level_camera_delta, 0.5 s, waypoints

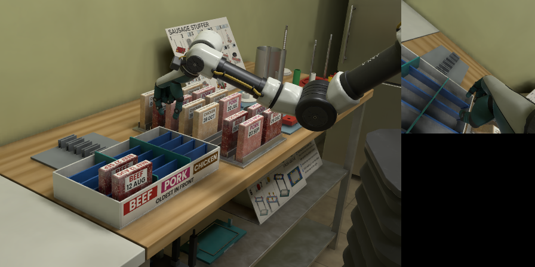R -59 487 1295, 2 100 -1, -82 2 57, 19, tips 15 23 124, 15 70 125, 6 43 74, -10 40 66, -22 39 59. Base. Camera 638, 2 39 92, 100 -6 0

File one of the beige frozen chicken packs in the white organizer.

R567505673501501502499t500500500i500500500m500500500r500500500l500500500
